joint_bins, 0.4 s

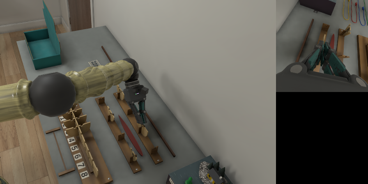R joints 108 32 46 76 86 92 138, 873 -432 85, -11 -65 -75, -98 18 0, 3. Torso joints 585. Camera 374 -966 948, 47 55 -69, 80 -59 8

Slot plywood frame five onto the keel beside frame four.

145 132 129 136 131 137 119 0 128
